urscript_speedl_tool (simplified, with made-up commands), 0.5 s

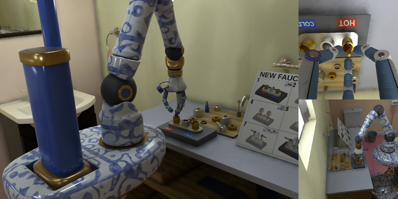R 85 437 1224, -1 100 6, -22 -6 97, 25, tips 0 -20 146, 18 10 146, -18 10 147. Base. Camera 539, -2 30 95, 100 7 0

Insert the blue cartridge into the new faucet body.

speedl(in_tool([-0.130, 0.099, -0.018, 0.05, 0.00, -0.93]), a=5)
rq_move(211)
set_thumb([0.000, 0.000, 0.000])
set_index([0.000, 0.000, 0.000])
set_middle([0.000, 0.000, 0.000])
set_base([0.000, 0.000, 0.000])
